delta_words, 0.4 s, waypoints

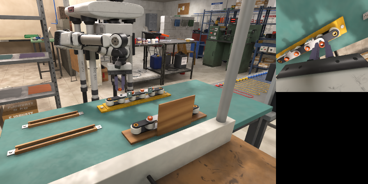R -86 299 779, -1 100 -1, -97 -1 -26, 19. Base. Camera 399, 1 38 92, 100 -2 0

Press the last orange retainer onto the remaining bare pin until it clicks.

R right 4 down 10 away 7 tipaway 0 close 19 B500500500
